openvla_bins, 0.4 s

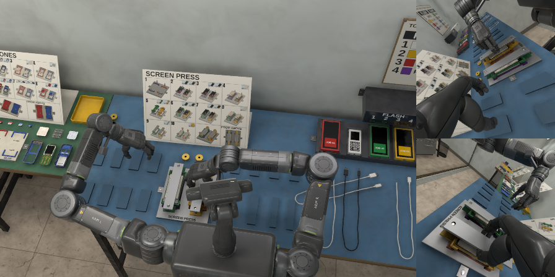R -31 176 1794, 2 59 81, -98 -14 12, 32, tips 15 23 125, 23 69 126, 7 70 125, -10 42 56, -22 42 51. L -261 66 1847, 6 57 82, -100 3 5, 60, tips 15 -9 125, 24 -84 125, 7 -84 125, -9 -40 66, -21 -39 59. Base. Camera 1635, -6 -57 -82

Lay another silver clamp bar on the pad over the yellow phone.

128 131 132 128 128 128 45 128 128 128 128 128 128 128 128 128 128 128 128 128 128 128 128 128 128 128 128 128 159 128 128 128 128 128 128 128 128 128 128 128 128 128 128 128 128 128 128
